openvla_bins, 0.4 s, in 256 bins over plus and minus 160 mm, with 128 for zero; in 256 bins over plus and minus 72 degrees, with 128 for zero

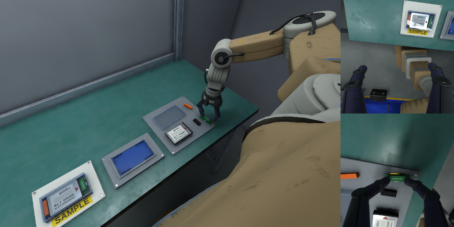R 169 15 727, 0 67 75, 70 53 -47, 29, tips 0 -23 146, 0 23 146. L -340 234 202, 0 67 75, 71 -53 47, 126, tips 0 75 146, 0 -74 147. Base. Camera 578, 0 -66 -75

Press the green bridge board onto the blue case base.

128 128 129 128 128 128 45 128 132 128 128 125 128 128 128 128 128 128 128 255 128 128 128 128 128 128 128 128 128
